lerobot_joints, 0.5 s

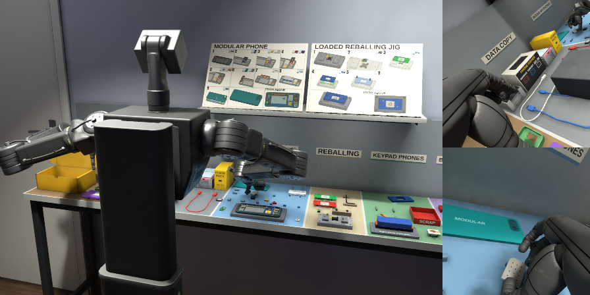R joints 60 36 -90 88 9 -64 118, 623 -163 18, 36 18 -92, 81 -55 21, 22, tips 13 15 90, 13 64 91, 6 36 62, -9 34 56, -18 33 50. L joints 132 117 -131 109 115 -57 -44, 386 422 171, 15 -30 -94, -81 51 -29, 81, tips 13 10 103, 18 -89 104, 3 -89 105, -11 -90 102, -24 -88 86. Torso joints 769. Base. Camera -995 -499 667, 92 28 -26, 29 -96 0
{"right_j1.pos": 60.0, "right_j2.pos": 35.9, "right_j3.pos": -89.9, "right_j4.pos": 88.4, "right_j5.pos": 8.8, "right_j6.pos": -63.6, "right_j7.pos": 118.4, "right_grip.pos": 28, "right_thumb_x.pos": 13.4, "right_thumb_y.pos": 15.2, "right_thumb_z.pos": 90.3, "right_index_x.pos": 13.4, "right_index_y.pos": 64.1, "right_index_z.pos": 91.1, "right_middle_x.pos": 5.5, "right_middle_y.pos": 36.3, "right_middle_z.pos": 62.2, "right_ring_x.pos": -8.7, "right_ring_y.pos": 33.6, "right_ring_z.pos": 55.6, "right_little_x.pos": -18.1, "right_little_y.pos": 33.1, "right_little_z.pos": 49.7, "left_j1.pos": 132.4, "left_j2.pos": 116.5, "left_j3.pos": -130.7, "left_j4.pos": 108.6, "left_j5.pos": 115.3, "left_j6.pos": -57.0, "left_j7.pos": -43.5, "left_grip.pos": 100, "left_thumb_x.pos": 12.6, "left_thumb_y.pos": 10.3, "left_thumb_z.pos": 103.3, "left_index_x.pos": 17.7, "left_index_y.pos": -89.0, "left_index_z.pos": 104.3, "left_middle_x.pos": 3.3, "left_middle_y.pos": -89.5, "left_middle_z.pos": 105.3, "left_ring_x.pos": -10.5, "left_ring_y.pos": -90.1, "left_ring_z.pos": 102.1, "left_little_x.pos": -23.6, "left_little_y.pos": -87.9, "left_little_z.pos": 85.7, "t1.pos": 768.7, "forward.pos": 0.0, "left.pos": 0.0, "turn_left.pos": 0.0}

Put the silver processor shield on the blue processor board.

{"right_j1.pos": 59.7, "right_j2.pos": 34.8, "right_j3.pos": -91.2, "right_j4.pos": 86.0, "right_j5.pos": 7.9, "right_j6.pos": -62.0, "right_j7.pos": 119.9, "right_grip.pos": 28, "right_thumb_x.pos": 13.4, "right_thumb_y.pos": 15.3, "right_thumb_z.pos": 90.2, "right_index_x.pos": 13.4, "right_index_y.pos": 63.1, "right_index_z.pos": 91.1, "right_middle_x.pos": 5.5, "right_middle_y.pos": 36.4, "right_middle_z.pos": 62.3, "right_ring_x.pos": -8.3, "right_ring_y.pos": 33.7, "right_ring_z.pos": 55.0, "right_little_x.pos": -17.8, "right_little_y.pos": 33.1, "right_little_z.pos": 49.7, "left_j1.pos": 132.4, "left_j2.pos": 116.5, "left_j3.pos": -130.8, "left_j4.pos": 108.6, "left_j5.pos": 115.3, "left_j6.pos": -57.0, "left_j7.pos": -43.6, "left_grip.pos": 100, "left_thumb_x.pos": 12.6, "left_thumb_y.pos": 10.3, "left_thumb_z.pos": 103.3, "left_index_x.pos": 17.7, "left_index_y.pos": -89.0, "left_index_z.pos": 104.3, "left_middle_x.pos": 3.3, "left_middle_y.pos": -89.5, "left_middle_z.pos": 105.3, "left_ring_x.pos": -10.5, "left_ring_y.pos": -90.1, "left_ring_z.pos": 102.1, "left_little_x.pos": -23.6, "left_little_y.pos": -87.9, "left_little_z.pos": 85.7, "t1.pos": 769.3, "forward.pos": 0.0, "left.pos": 0.0, "turn_left.pos": 0.0}
